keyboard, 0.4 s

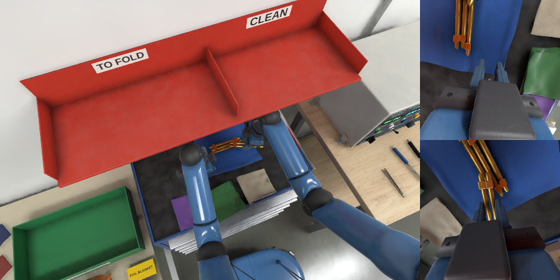R 131 948 447, -24 97 1, 4 0 100, 24. L -19 949 356, 25 95 20, 33 11 -94, 25. Base. Camera 991, -2 90 44, 100 2 0

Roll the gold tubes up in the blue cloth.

R> a40 f1 w3 q10 x6 L> a2 f3 s16 k2 q1 j1
